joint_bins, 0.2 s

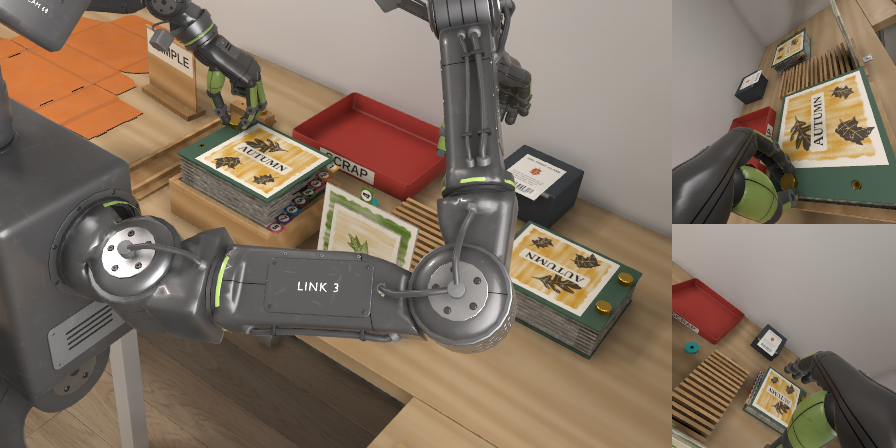R joints 117 69 -75 102 88 -96 33, 448 -355 1105, 0 1 -100, 100 -1 0, 96, tips 15 -12 123, 21 106 124, 4 106 125, -13 107 122, -28 104 102. L joints 100 41 -95 98 102 -54 -7, 503 77 913, 0 0 -100, -47 88 -1, 12, tips 15 -33 124, 24 -61 125, 6 -61 125, -10 -40 62, -21 -40 56. Torso joints 300. Base. Camera -381 -715 1632, 66 43 -62, 59 -80 7

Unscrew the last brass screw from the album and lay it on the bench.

128 128 128 128 128 128 128 255 128 128 128 128 128 128 128 128 128 128 128 128 128 128 128 130 129 126 131 122 130 139 0 128 128 128 128 128 128 128 128 128 128 128 126 128 128 127 128 128 128 128
